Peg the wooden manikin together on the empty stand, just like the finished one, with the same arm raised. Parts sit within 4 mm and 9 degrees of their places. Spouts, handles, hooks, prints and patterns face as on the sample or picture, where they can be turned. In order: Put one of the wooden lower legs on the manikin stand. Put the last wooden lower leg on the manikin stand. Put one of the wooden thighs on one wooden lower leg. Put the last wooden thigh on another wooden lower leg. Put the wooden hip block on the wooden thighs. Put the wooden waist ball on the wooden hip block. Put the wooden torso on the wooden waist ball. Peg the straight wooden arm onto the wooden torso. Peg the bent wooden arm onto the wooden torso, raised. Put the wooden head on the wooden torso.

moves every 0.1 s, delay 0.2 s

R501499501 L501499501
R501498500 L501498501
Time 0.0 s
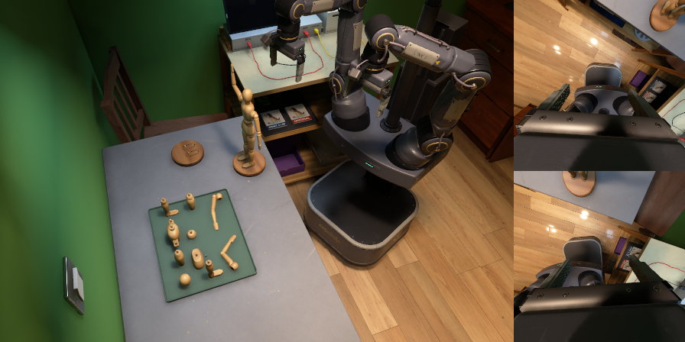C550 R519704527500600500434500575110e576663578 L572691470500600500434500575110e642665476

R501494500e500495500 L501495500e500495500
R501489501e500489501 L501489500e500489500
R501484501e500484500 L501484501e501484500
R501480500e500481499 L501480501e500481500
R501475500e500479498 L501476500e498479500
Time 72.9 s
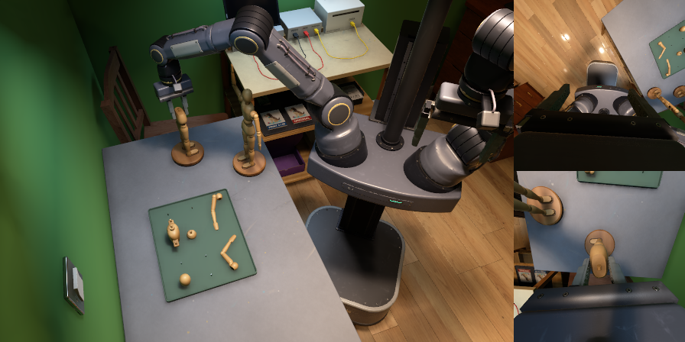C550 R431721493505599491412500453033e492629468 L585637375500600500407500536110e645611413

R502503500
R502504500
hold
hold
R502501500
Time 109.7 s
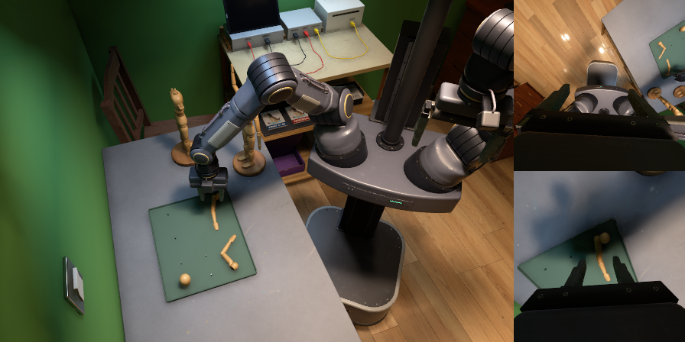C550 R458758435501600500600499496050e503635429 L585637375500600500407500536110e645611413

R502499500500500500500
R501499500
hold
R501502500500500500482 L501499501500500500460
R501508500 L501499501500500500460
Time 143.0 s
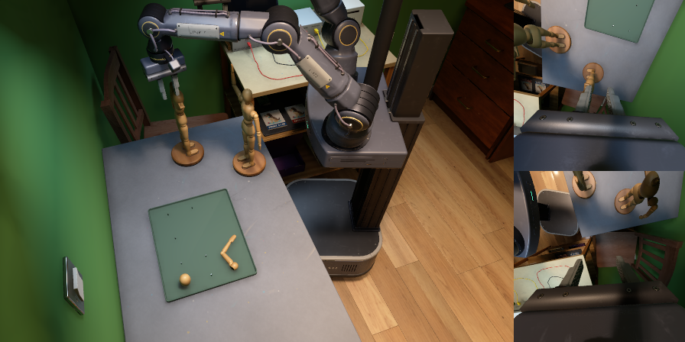C550 R461667540500600499402500479062e527621582 L431686476500600500412500453028e510631472

hold
hold
B499504504
B496514513
B492527526
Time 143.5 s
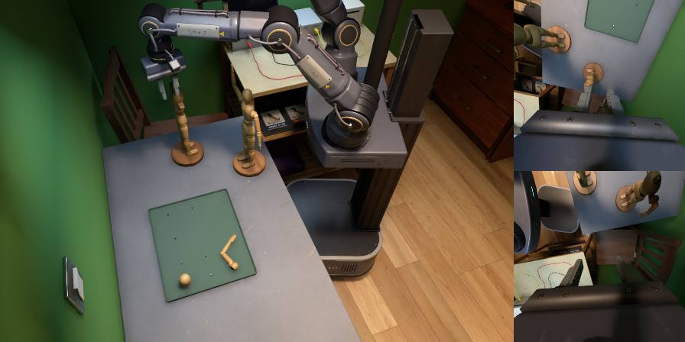C550 R461666541500600500402500478062e527621581 L431686476500600500412500453028e510631472

B489539537
B486548546
B483554553
B482557556
B482557555
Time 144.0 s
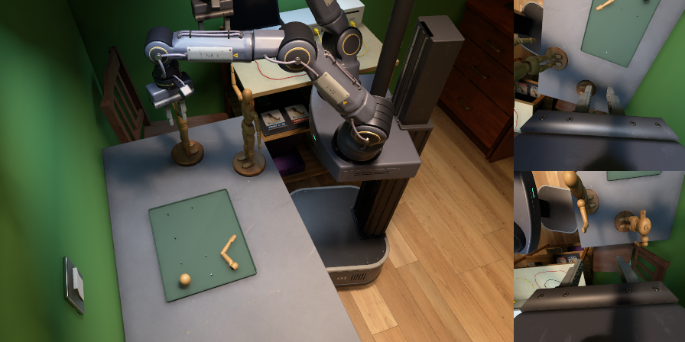C550 R465666505501600500406500466062e525621550 L444686437500600500419500442028e525631439

B483553551
B486545544
B490536535
B493524524
B497510510
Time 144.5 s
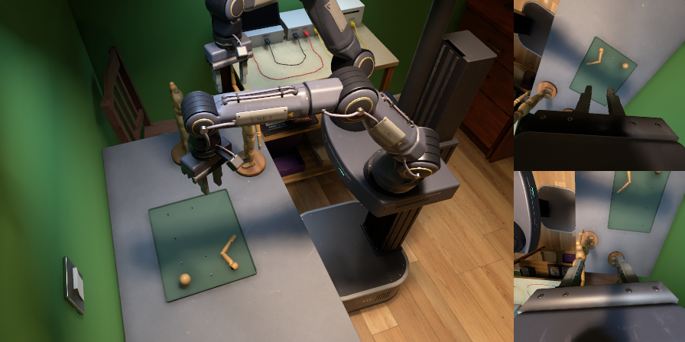C550 R480666454500600500414500448062e530621512 L472686384500600501431500428028e549631403

hold
hold
hold
hold
hold
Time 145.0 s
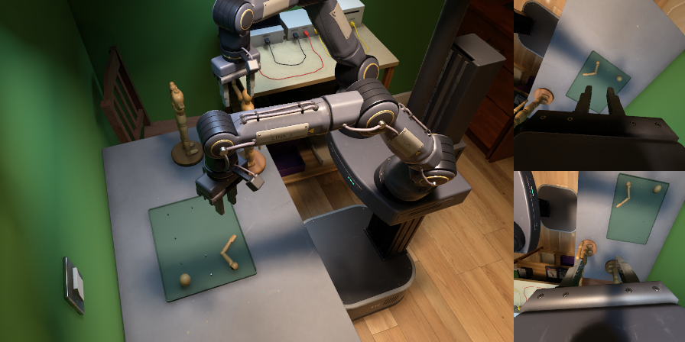C550 R482666448501600500416500446062e530621509 L476686378500600500433500426028e552631400

hold
hold
R500508496500503500470 L508500496
R499517491500508500500 L517500490
R499524486500519500500 L527500483
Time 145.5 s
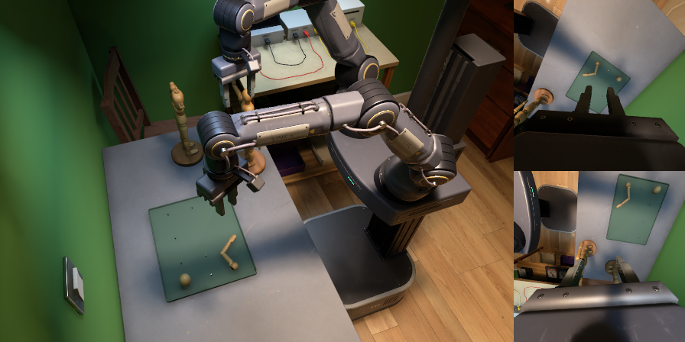C550 R483666447500600500416500446062e530621508 L477686377500600500433500426028e553630400

R498528484500531500500 L535500478
R497529484500537500500 L539500475
R497527484500539501500 L540500473
R498526485500540501500 L541500473
R498526486500540500500 L541500474
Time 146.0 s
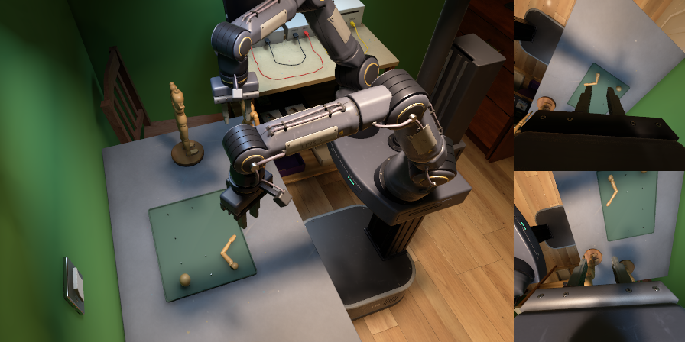C550 R481681439501600500400501493032e528623501 L494687366500600500433500426028e568621395

R497527486499540500500 L541500474
R497526486499539501500 L538501475
R497526486500540500500 L535501477
R498525486500539500500 L529500482
R497526486500540500500 L521499487
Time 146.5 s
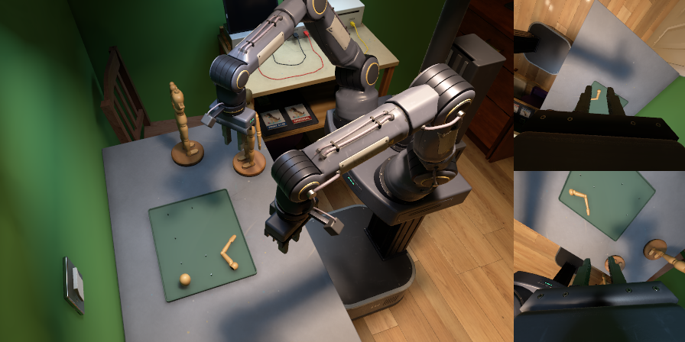C550 R479696431500600500423500564032e526627492 L515688351500600500433500426028e583616390

R497526486500539500500 L513499493
R497526486500539500500 L507499497
R497526486500540501500 L503499500
R497526486499540501500
R498525487499539500500
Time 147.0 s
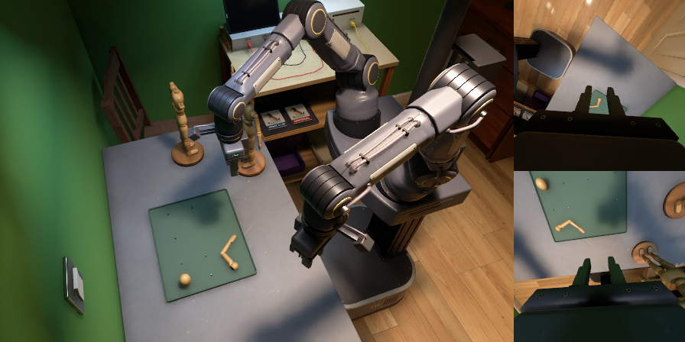C550 R477711422500600501488499599032e526633479 L523688346500600500433500426028e587615389

R498526487500540500500
R497527486500540500500
R497527486500540500500
R497525486500539501500
R498526486499539501500
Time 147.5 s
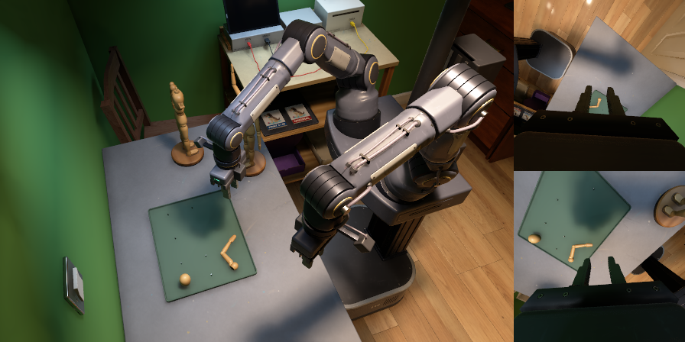C550 R475726414501600501559499581032e525642467 L523688346500600500433500426028e587615389

R497526487499539500500
R497527486500540500500
R497526486500540500500
R498526486499540500500
R497526486499539501500
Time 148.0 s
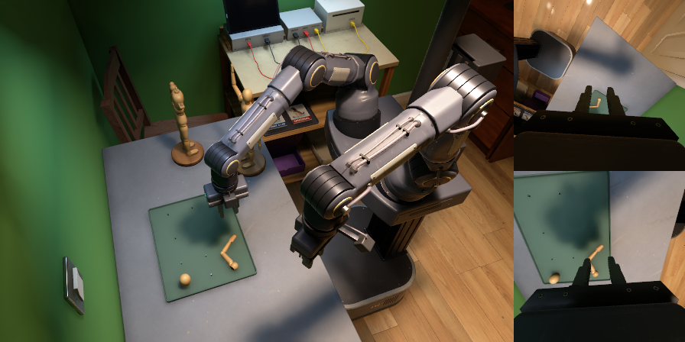C550 R474741406501600501598499519032e525655456 L523688346500600500433500426028e587615389

R497526486500534501500
R497526486500528500500
R497521490500517500500
R499515494500507500500
R500507497
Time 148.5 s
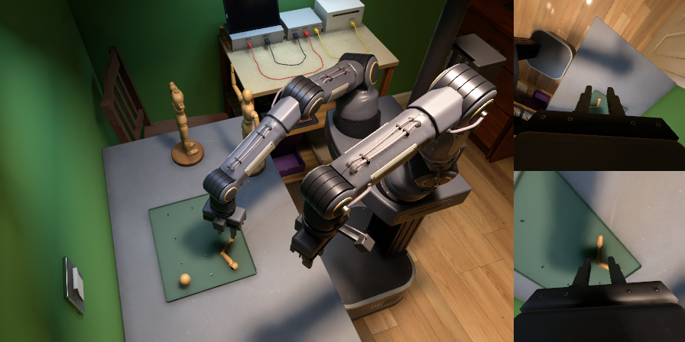C550 R472755398501600500591500458032e524671449 L523688345500600500433500426028e587615389

hold
hold
hold
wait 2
R500498502 L500499503
hold
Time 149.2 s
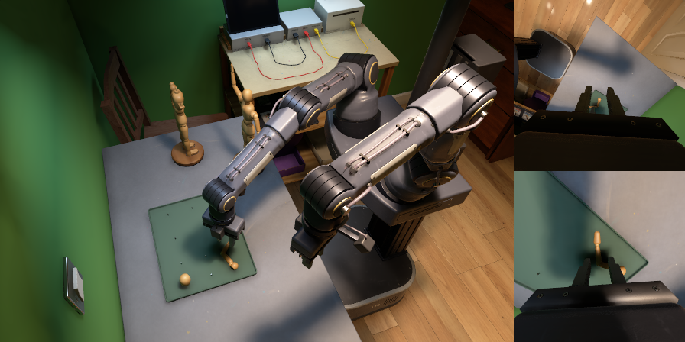C550 R471758396501600500589500455032e524674449 L523688346500600500433500426028e587615389

hold
R501499502
hold
R501500501 L501499501500500500516
R500505502499501501500
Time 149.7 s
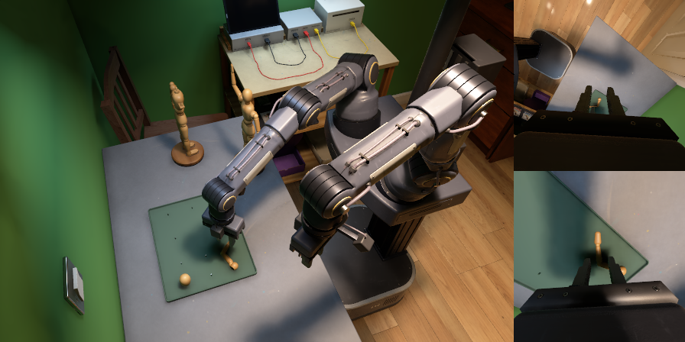C550 R471758396501600500589500455032e524674449 L523688346500600500433500426028e587615390

R500512503
R500517502
R501520501
R501516501
R501511502
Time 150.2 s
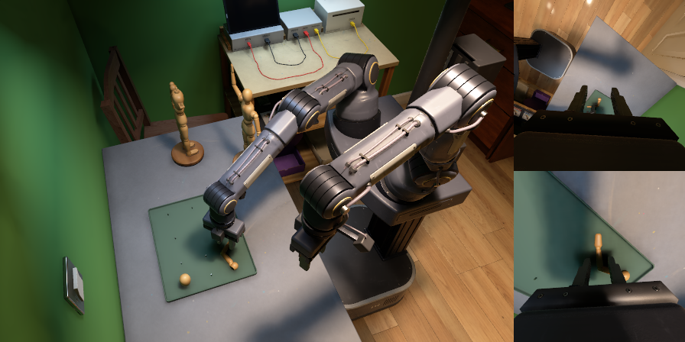C550 R471765397500600500589500454032e523677448 L523688346500600500433501426044e587615389

R500505502
hold
hold
hold
R501499501500500500468
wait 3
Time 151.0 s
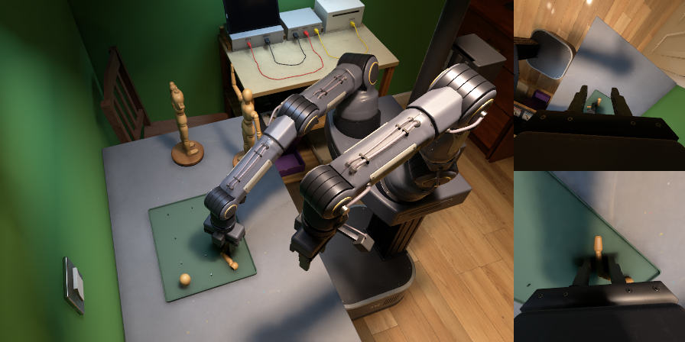C550 R471769397500600500589500454032e523680448 L523688346500600500433501426044e587615389

hold
hold
hold
hold
R501495502
R502488501
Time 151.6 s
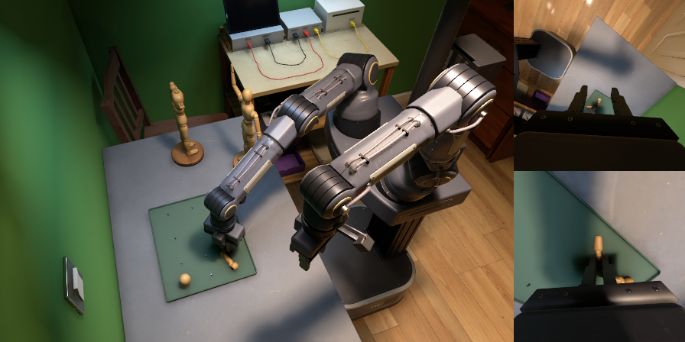C550 R471769397500600500589500454011e523680448 L523688346500600500433501426044e587615389

R507477500
R515469499
R524463497
R529463496
R531463496
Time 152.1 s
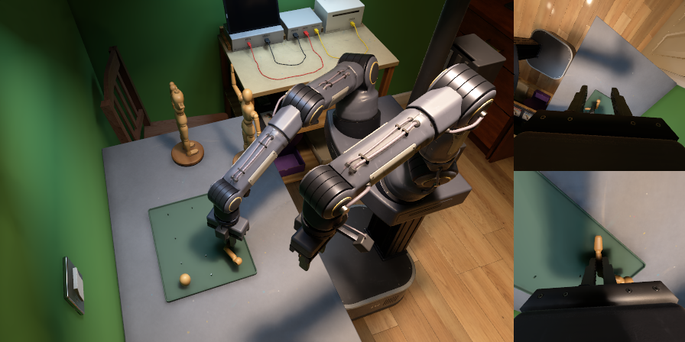C550 R477756396500600499589500454011e528666448 L523688346500600500433501426044e587615389

R532465496
R531468497
R527472497
R521478498
R514484499
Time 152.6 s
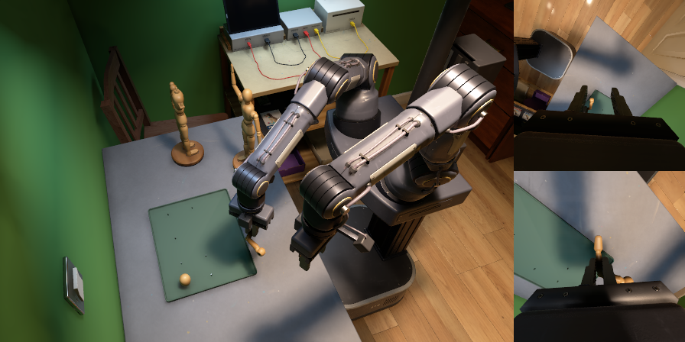C550 R493738393500600500589500454011e540649449 L523688346500600501433501426044e587615389

R508491500
R504496501
hold
hold
hold
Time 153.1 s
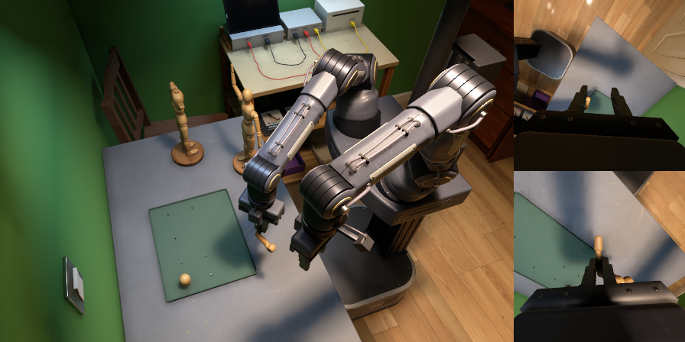C550 R497734392500600500589500454011e543646450 L523688346500600500433501426044e587615389

B501497499
B504488494
B509475488
B513463483
B516453478
B518447474
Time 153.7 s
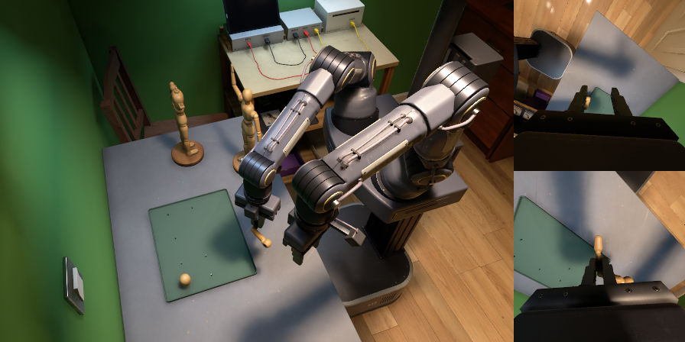C550 R491734401500600500588500452011e536646460 L516688354500600501431501427044e578615399

B519444473
B518444473
B518445474
R501499501 B516452477
B513461481
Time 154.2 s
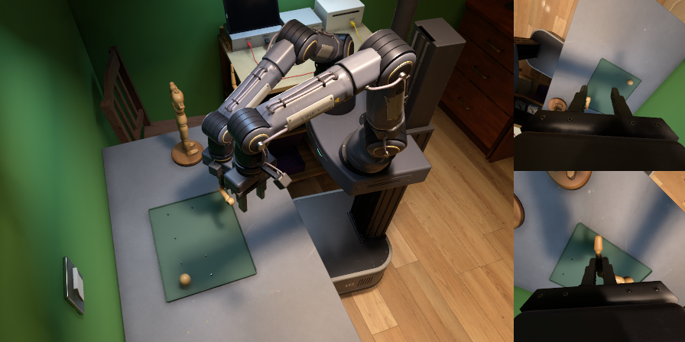C550 R466734438500600500583500444011e517646493 L486688389500600500424501434044e553615427

B510472486
B505485493
hold
hold
hold
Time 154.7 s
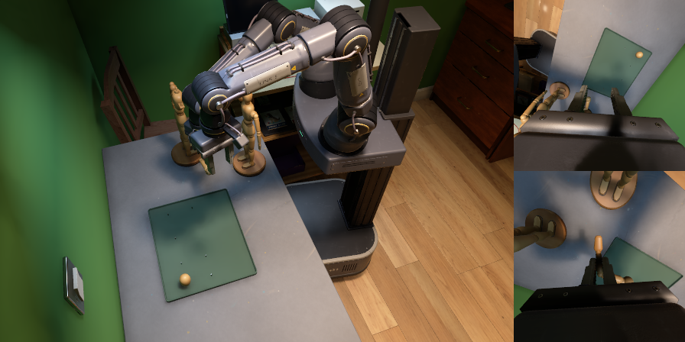C550 R454734460500600499580500439011e510646508 L471688410501600500421500439044e543615441

hold
hold
hold
hold
hold
